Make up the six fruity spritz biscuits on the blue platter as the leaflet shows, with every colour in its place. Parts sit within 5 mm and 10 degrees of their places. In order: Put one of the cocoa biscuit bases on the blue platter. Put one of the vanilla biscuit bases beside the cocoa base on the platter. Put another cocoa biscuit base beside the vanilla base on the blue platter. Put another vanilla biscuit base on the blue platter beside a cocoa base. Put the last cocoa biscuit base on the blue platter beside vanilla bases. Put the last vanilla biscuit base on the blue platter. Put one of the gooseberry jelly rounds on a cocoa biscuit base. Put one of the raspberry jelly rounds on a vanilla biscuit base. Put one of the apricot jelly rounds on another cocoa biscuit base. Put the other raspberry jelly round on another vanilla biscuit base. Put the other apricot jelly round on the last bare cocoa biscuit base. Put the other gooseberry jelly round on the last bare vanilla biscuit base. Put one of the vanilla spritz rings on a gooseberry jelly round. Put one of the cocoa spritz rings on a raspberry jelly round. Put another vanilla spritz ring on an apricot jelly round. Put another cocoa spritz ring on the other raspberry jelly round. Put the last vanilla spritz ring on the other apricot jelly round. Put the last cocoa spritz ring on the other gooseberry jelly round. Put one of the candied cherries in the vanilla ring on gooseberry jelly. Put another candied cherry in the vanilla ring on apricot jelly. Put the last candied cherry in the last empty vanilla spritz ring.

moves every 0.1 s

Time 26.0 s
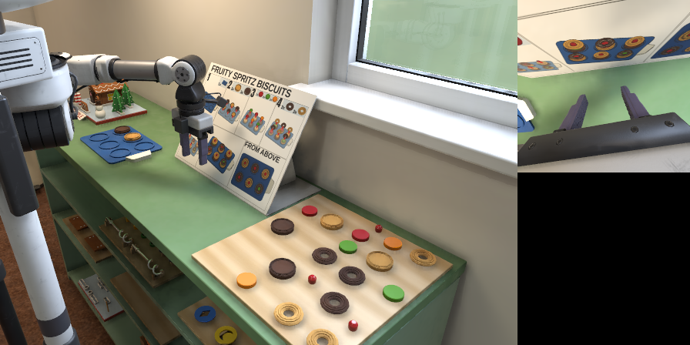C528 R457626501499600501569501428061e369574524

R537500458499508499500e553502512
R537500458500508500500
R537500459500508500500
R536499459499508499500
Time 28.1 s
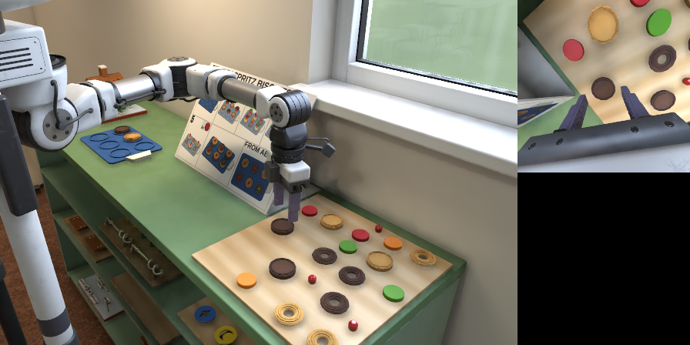C528 R511629445500600500537500407061e450573510

R497515501501501500500
R496520501
R497518500
R499514500
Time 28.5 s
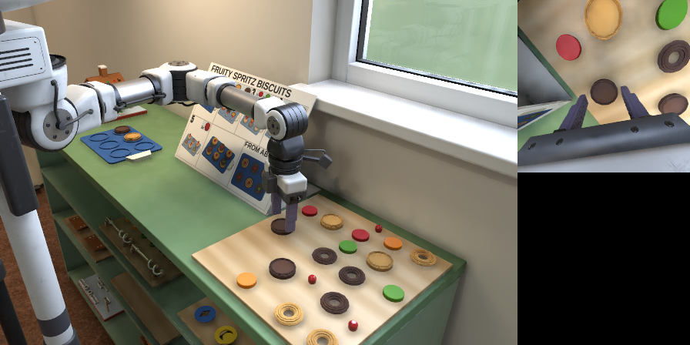C528 R510637445500600501536501407061e449576511

R500509500
R500505500
hold
hold
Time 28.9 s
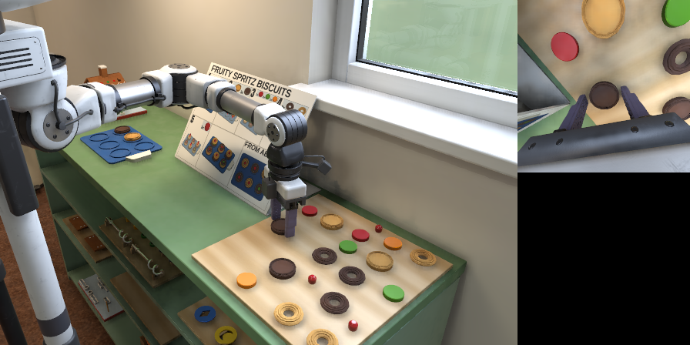C528 R510639445500600500536501407061e449577511

hold
R500500500500500499497
hold
hold
hold
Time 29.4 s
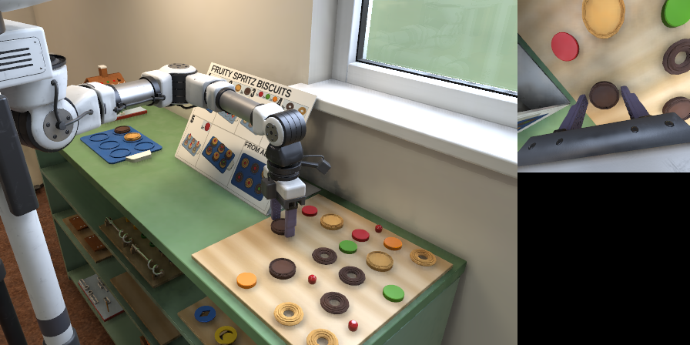C528 R510639445500600500536500407059e449577511

R500500500500500500497
hold
R500500500500500500497
hold
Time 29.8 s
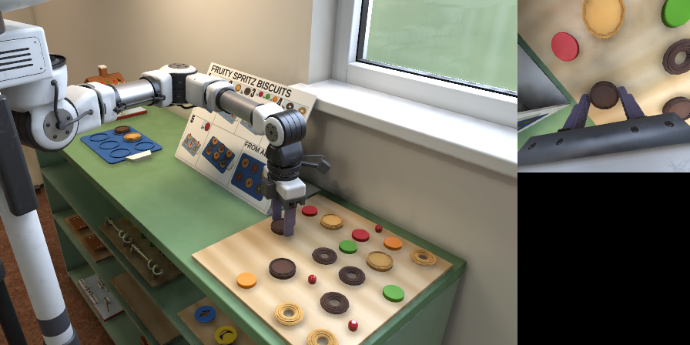C528 R510639445500600500536500407053e449577511

R500500500500500500497
hold
R500500500500500500497
hold
R500495500
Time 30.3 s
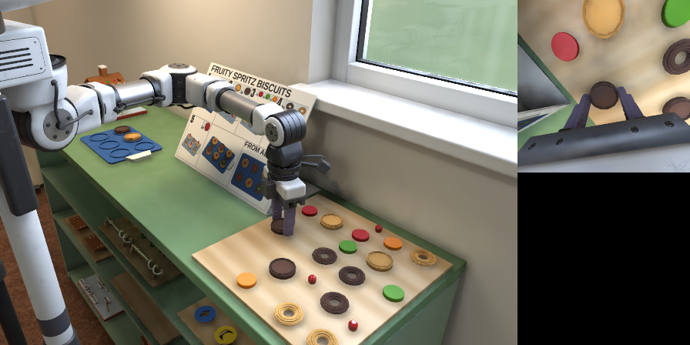C528 R510639445500600500536500407050e449577511

R499486500499500500500
R495477502499499500500
R487472508499498500500
R478475518500496500500e476491515
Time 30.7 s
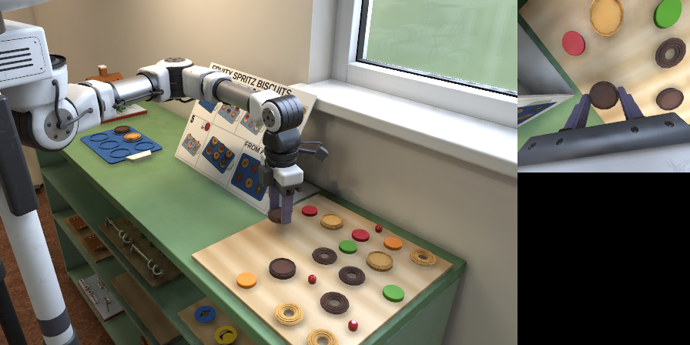C528 R507631447501600499538499407050e446573513

R468483529500495501500e463497521
R462491537500494501500
R461496540500493501500
R461498541500492501500
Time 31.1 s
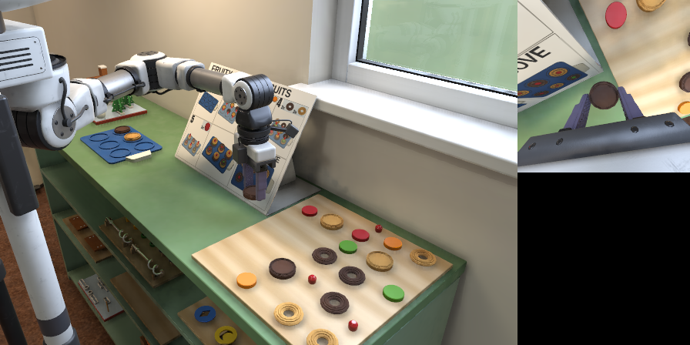C528 R492626461500600499546499411050e427572523

R462499541500493500500
R462499541500493500500
R462500541500493501500
R462500542500493501500e441505502
